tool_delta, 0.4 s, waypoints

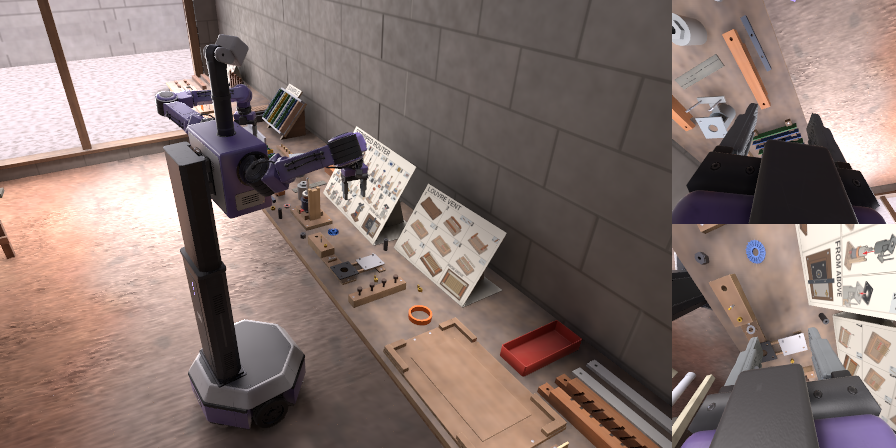R 64 888 1661, 1 100 -1, 94 0 34, 64. L -434 843 2168, 0 100 1, -100 0 8, 69. Base. Camera 1131, 0 52 85, 100 1 0

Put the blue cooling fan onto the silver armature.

R610460623499501436500 L500500500 B500500500
